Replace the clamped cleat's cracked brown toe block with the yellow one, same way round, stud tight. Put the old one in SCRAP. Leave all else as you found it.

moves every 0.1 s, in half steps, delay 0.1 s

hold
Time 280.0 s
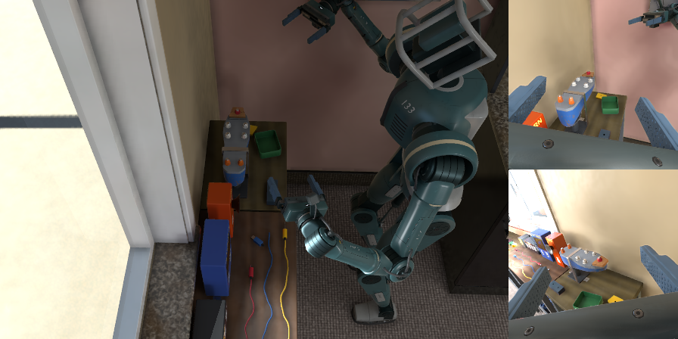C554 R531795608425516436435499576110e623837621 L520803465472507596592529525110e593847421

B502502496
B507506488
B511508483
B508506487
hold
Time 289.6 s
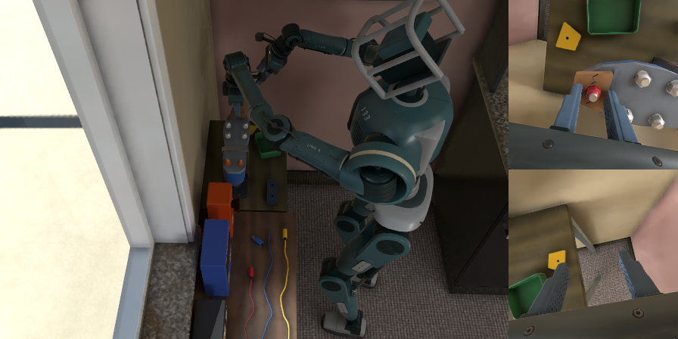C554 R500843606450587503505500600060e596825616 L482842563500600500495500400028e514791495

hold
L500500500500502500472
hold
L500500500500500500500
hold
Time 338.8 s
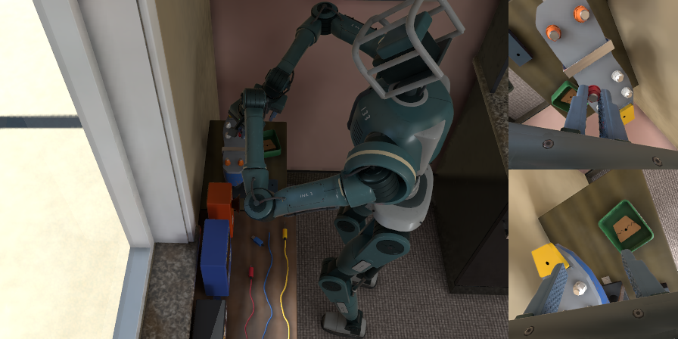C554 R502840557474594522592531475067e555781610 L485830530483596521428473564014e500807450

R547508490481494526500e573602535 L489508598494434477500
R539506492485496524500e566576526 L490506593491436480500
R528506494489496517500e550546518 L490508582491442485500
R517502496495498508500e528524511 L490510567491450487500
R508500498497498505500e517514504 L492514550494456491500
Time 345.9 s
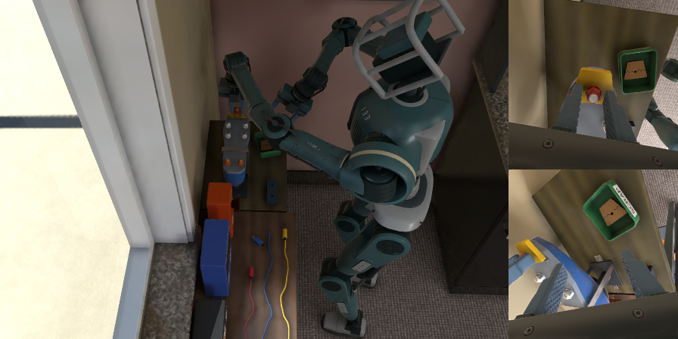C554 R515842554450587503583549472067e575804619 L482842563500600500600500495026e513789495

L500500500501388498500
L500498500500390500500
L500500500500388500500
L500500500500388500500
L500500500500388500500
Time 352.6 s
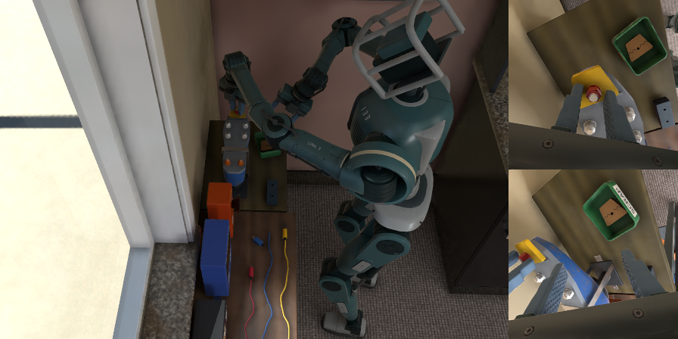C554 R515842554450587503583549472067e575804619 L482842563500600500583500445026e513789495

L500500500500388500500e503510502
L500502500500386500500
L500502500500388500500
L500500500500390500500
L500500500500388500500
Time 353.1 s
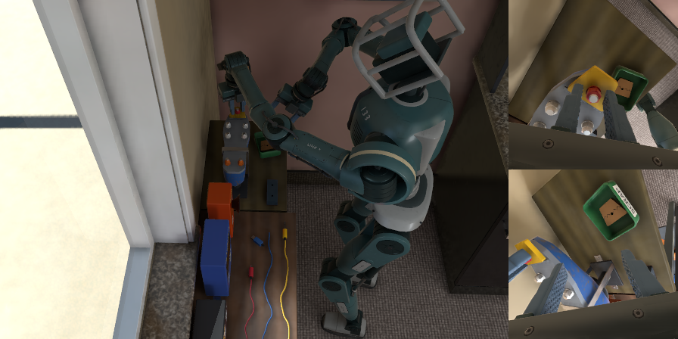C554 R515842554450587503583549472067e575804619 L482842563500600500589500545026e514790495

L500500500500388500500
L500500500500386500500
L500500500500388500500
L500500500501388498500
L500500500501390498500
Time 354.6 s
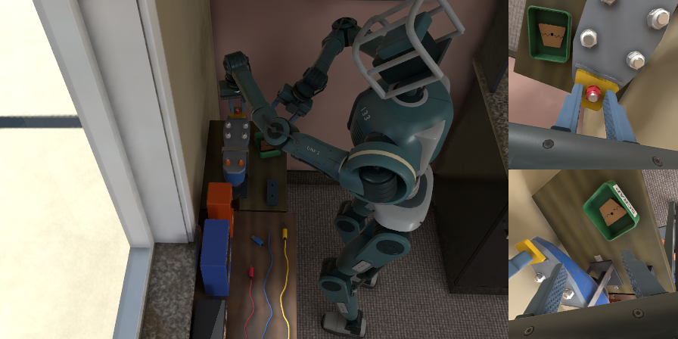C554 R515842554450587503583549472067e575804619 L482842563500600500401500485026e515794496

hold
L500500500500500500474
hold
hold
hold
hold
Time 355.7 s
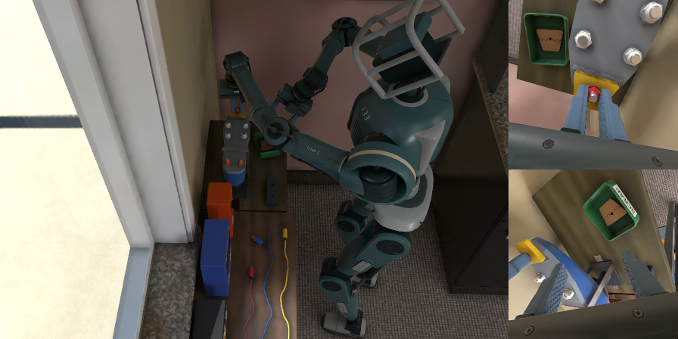C554 R515842554450587503583549472067e575804619 L482842563500600500400500502014e515794496

L500500500500604500500
L500500500499610502500
L500500500499612502500
L500500500499612502500
L500500500499612502500
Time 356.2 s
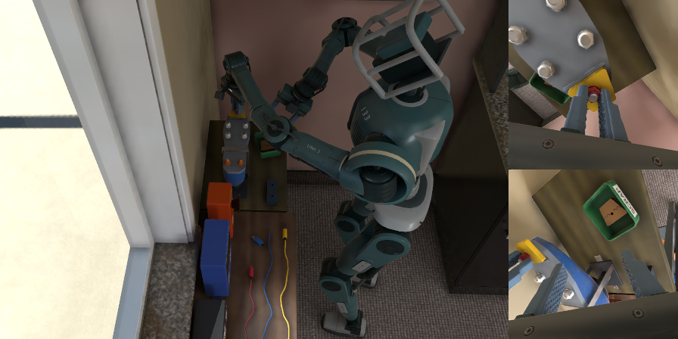C554 R515842554450587503583549472067e575804619 L482842563500600500446500584014e514792495

L500500500499612502500
L500500500500612500500
L500500500500612500500e501502498
L500500500499612502500
L500500500499610502500
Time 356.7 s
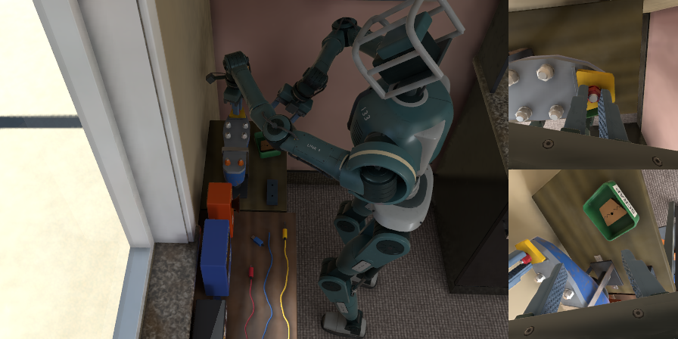C554 R515842554450587503583549472067e575804619 L482842563500600500546500589014e514791495

L500500500500612500500
L500500500500614500500
L500500500500612500500
L500500500500612500500
L500500500499612502500
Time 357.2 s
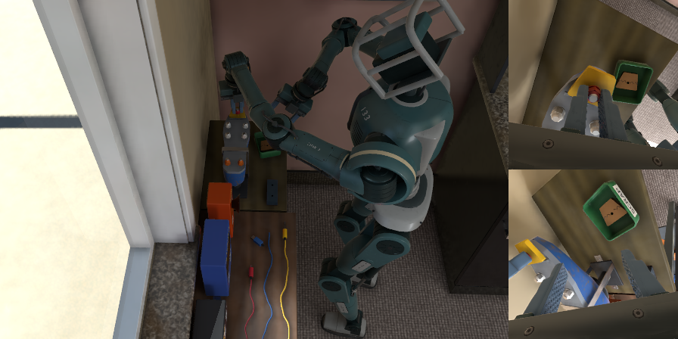C554 R515842554450587503583549472067e575804619 L482842563500600500600500505014e513790495

L500500500501610503500
L500500500502610501500
L500500500500612500500
L500500500499612502500
L500500500499612502500
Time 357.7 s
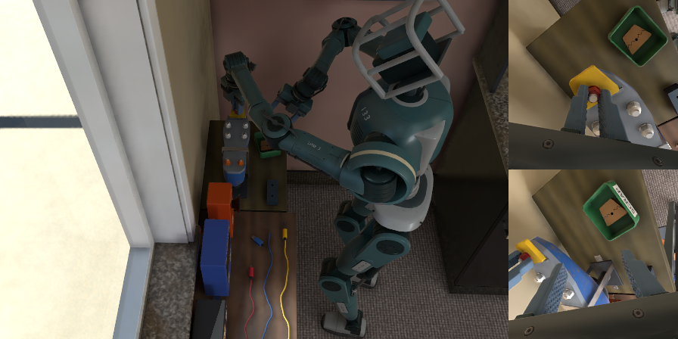C554 R515842554450587503583549472067e575804619 L482842563500600500555500417014e513789494

L500500500499610502500
L500500500500596500500
L500500500500584500500
L500500500500558500500e503508499
L500500500500534500512
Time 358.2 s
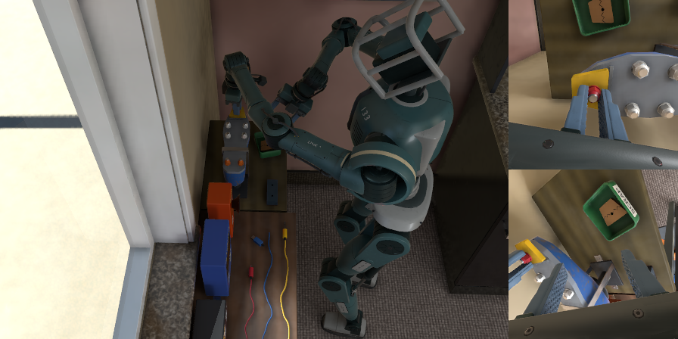C554 R515842554450587503583549472067e575804619 L482842563500600500470500405014e513788494

L500500500500516500500
hold
hold
L500500500500494500500
L500500500500462500500
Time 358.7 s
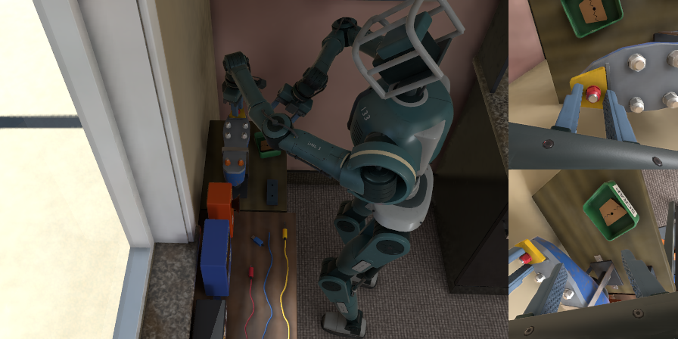C554 R515842554450587503583549472067e575804619 L482842563500600500460500408026e513789494

L500500500500426500500
L500500500500404500500
L500500500500392500500
L500500500500390500500
L500500500501390498500
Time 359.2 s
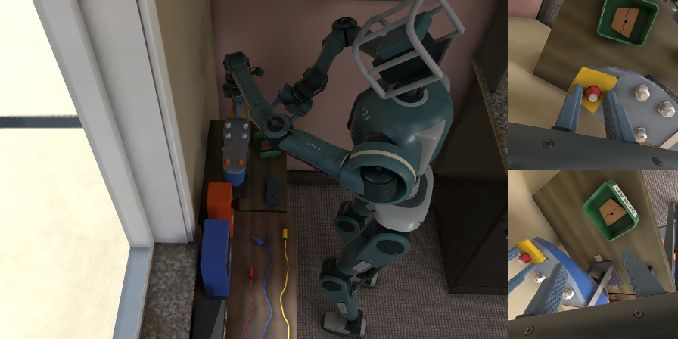C554 R515842554450587503583549472067e575804619 L482842563500600500536500407026e513789494

L500502500501388498500
L500502500500388500500
L500500500500388500500
L500500500500388500500
L500500500500388500500
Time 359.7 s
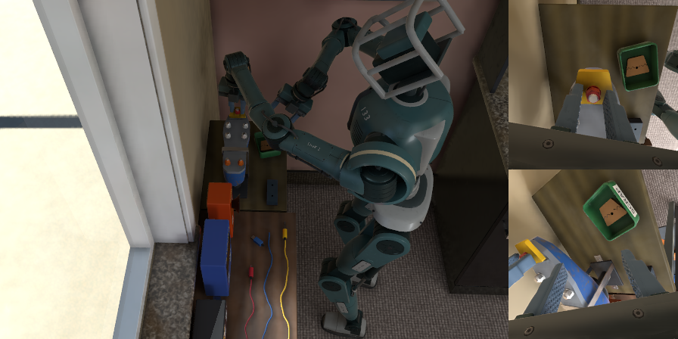C554 R515842554450587503583549472067e575804619 L482842563500600500599500484026e513789495

L500500500500388500500
L500500500501388498500
L500500500501388498500e503510502
L500500500500388500500
L500500500500388500500
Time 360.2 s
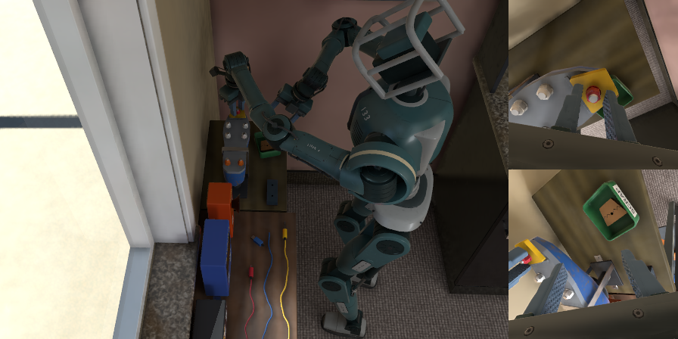C554 R515842554450587503583549472067e575804619 L482842563500600500564500577026e514791495

L500500500500388500500
L500500500500388500500
L500500500500386500500
L500500500501388498500
L500500500501390498500
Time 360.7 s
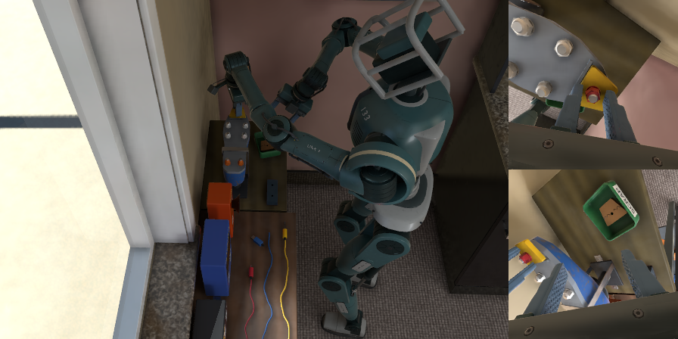C554 R515842554450587503583549472067e575804619 L482842563500600500465500594026e514792495

L500500500500390500500
L502500501500388500500
L502500501500390500500
L500500500501398498500e506512506
L500500500501410498500
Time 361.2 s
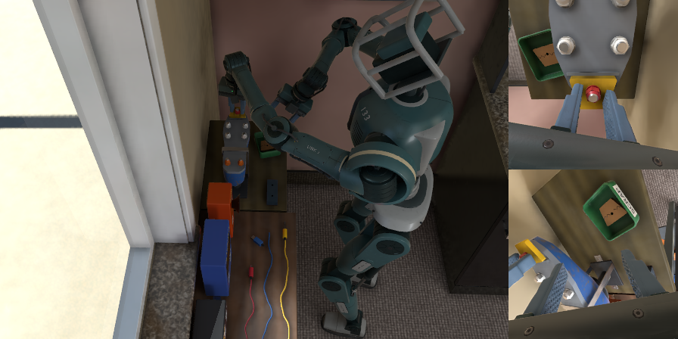C554 R515842554450587503583549472067e575804619 L482842563500600500402500519026e515793496

L500502500500446500500
L498500499500482500500
hold
hold
L500500500500500500474
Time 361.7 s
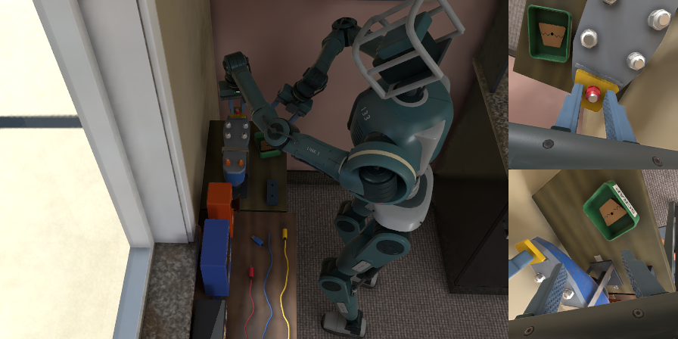C554 R515842554450587503583549472067e575804619 L482842563500600500401500485026e515794496

hold
hold
hold
L500500500500506500500
L500500500499532502500
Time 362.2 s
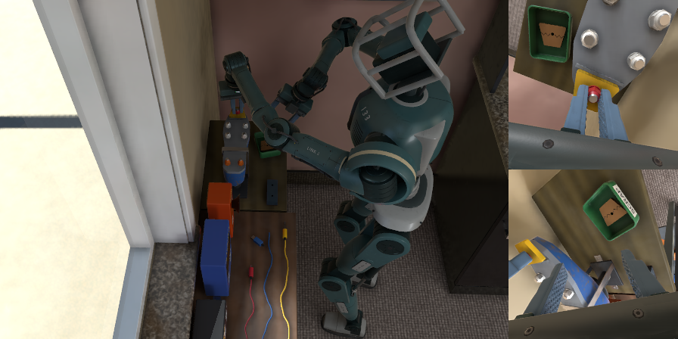C554 R515842554450587503583549472067e575804619 L482842563500600500401501486014e515794496

L500500500499564502500
L500500500499590502500
L500500500499606502500
L500500500499610502500
L500500500500612500500
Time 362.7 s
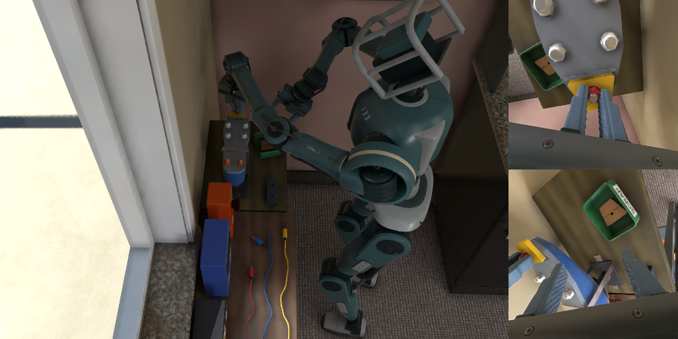C554 R515842554450587503583549472067e575804619 L482842563500600500417500556014e515793496

L500500500500612500500
L500500500499612502500
L500500500499610502500
L500500500499610502500
L500500500500612500500
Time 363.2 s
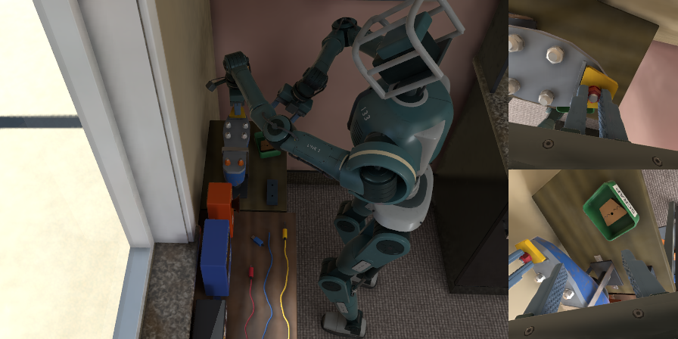C554 R515842554450587503583549472067e575804619 L482842563500600500506500600014e514791495

L500500500500612500500
L500500500500612500500
L500500500500612500500
L500500500502610501500
L500500500502612501500
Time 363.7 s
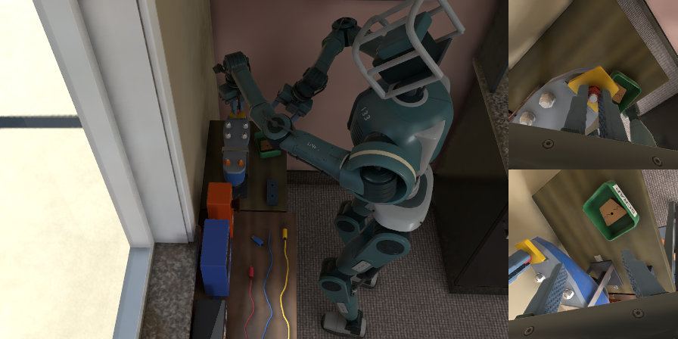C554 R515842554450587503583549472067e575804619 L482842563500600500589500545014e514790495

L500500500499612502500
L500500500499610502500e502502501
L500500500499614502500
L500500500500612500500
L500500500500612500500
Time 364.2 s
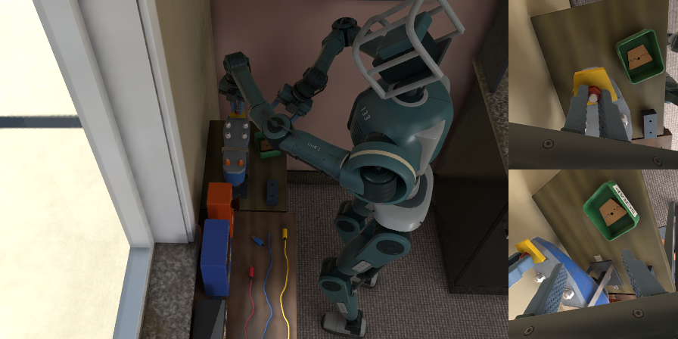C554 R515842554450587503583549472067e575804619 L482842563500600500584500445014e513790495

L500500500500612500500
L500500500500612500500
L500500500501610503500
L500500500501598503500
L500500500500584500500
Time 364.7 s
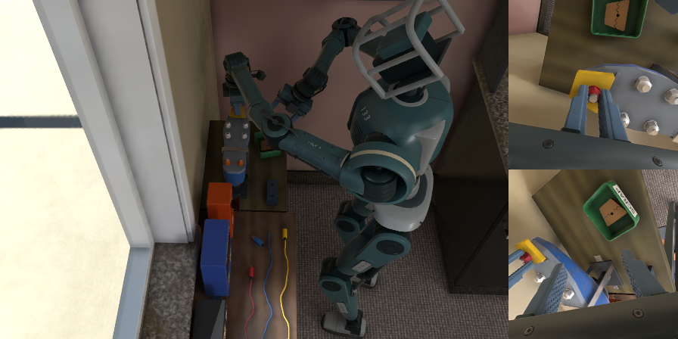C554 R515842554450587503583549472067e575804619 L482842563500600500497500400014e513788494

L500500500500558500500
L500500500500534500512
L500500500500514500500
hold
hold
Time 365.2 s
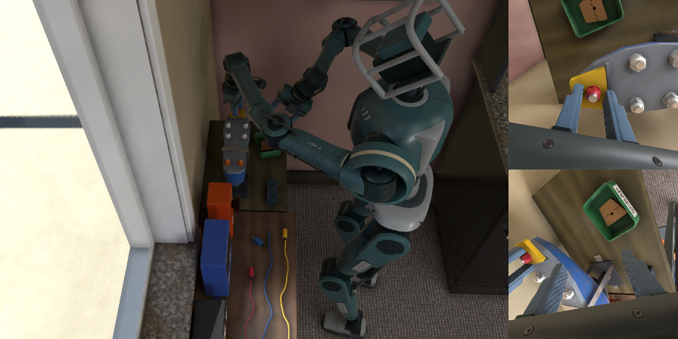C554 R515842554450587503583549472067e575804619 L482842563500600500460500408026e513788494

L500500500500494500500
L500500500500462500500
L500500500500426500500
L500502500500402500500
L500500500501394498500e502510501
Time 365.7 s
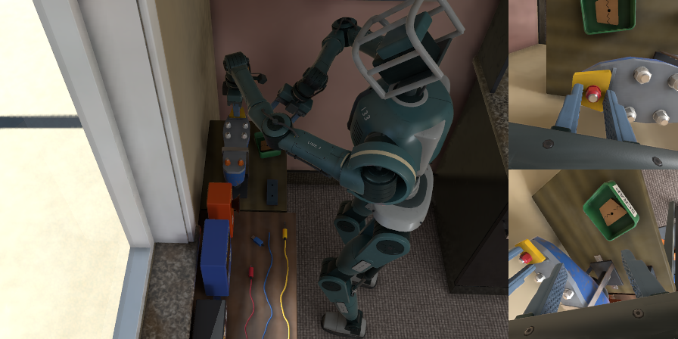C554 R515842554450587503583549472067e575804619 L482842563500600500496500400026e513788494

L500500500501390498500
L500500500500390500500
L500500500500388500500
L500500500500388500500
L500500500501388498500
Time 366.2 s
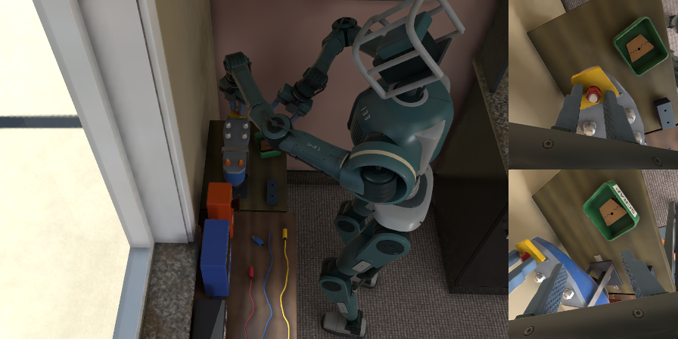C554 R515842554450587503583549472067e575804619 L482842563500600500584500446026e513789494

L500500500501390498500
L500500500500388500500
L500500500500388500500
L500500500500388500500
L500500500501390498500
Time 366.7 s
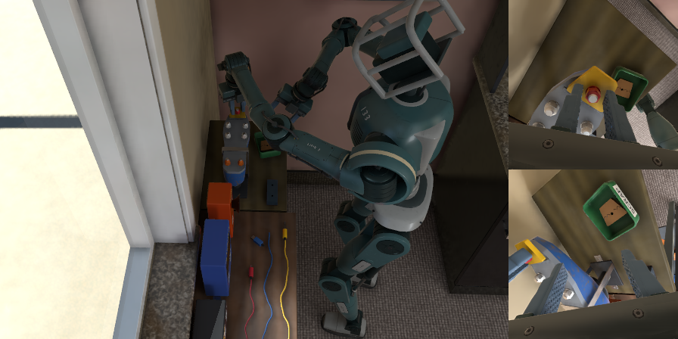C554 R515842554450587503583549472067e575804619 L482842563500600500589500545026e513790495

L500500500501390498500
L498500499500388500500e503510502
L500500500500388500500
L502500501500388500500
L500500500500388500500
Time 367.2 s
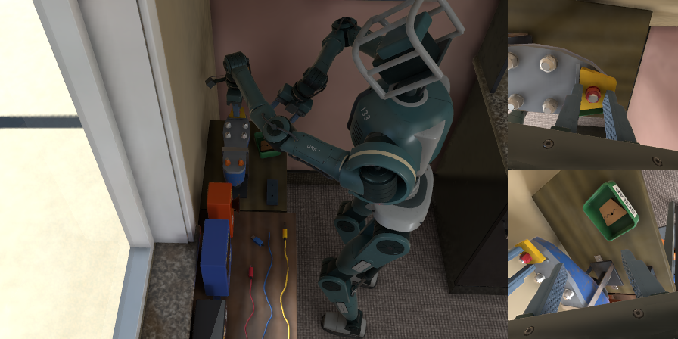C554 R515842554450587503583549472067e575804619 L482842563500600500506500600026e514792495

L500500500501388498500
L500500500501388498500
L500500500500388500500
L500500500500388500500
L500500500501388498500
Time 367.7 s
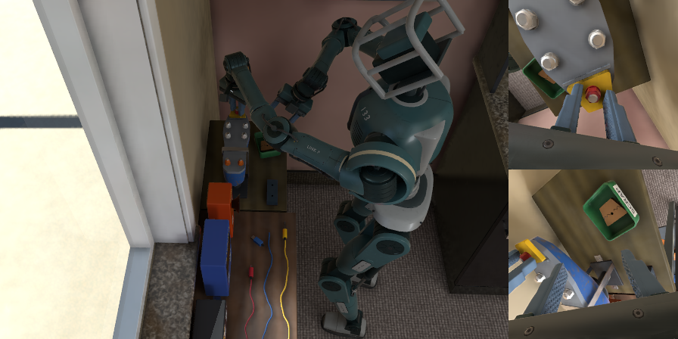C554 R515842554450587503583549472067e575804619 L482842563500600500417500556026e514793495

L500500500501398498500
L500500500500410500500
L500502500500446500500
Le504506505
L500500500500496500500
